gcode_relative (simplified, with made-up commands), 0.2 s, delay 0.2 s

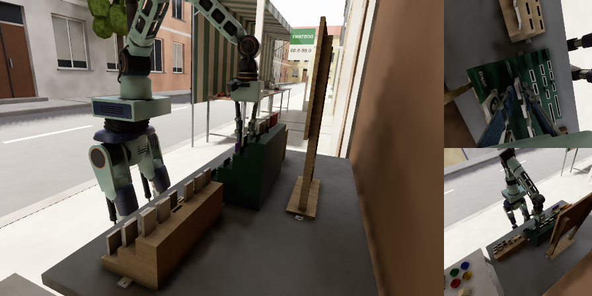R 548 -94 222, 2 0 -100, -100 5 -2, 24. Base. Camera 763 -888 422, -33 90 -29, 93 36 4

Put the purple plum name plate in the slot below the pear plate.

G91 G1 X-4.2 Y14.1 Z21.7
